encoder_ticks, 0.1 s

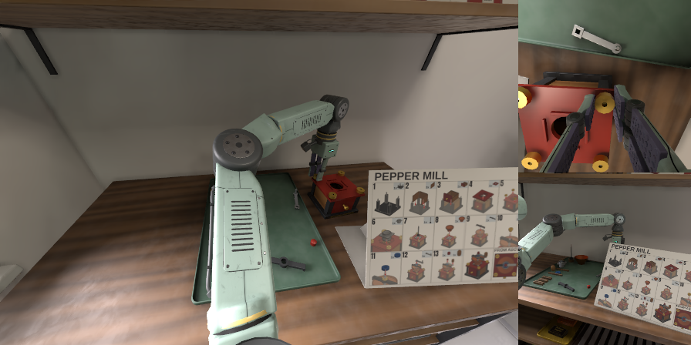R joints -18 116 96 69 64 94 -160, 800 -186 116, 0 0 -100, 94 34 0, 24. Torso joints 608. Base. Camera 244 5 496, 82 5 -57, 6 -100 0
1841,3364,3136,2829,2778,3121,226,24,608,0,0,2048

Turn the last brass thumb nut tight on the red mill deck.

1839,3346,3110,2831,2804,3136,480,18,608,0,0,2048
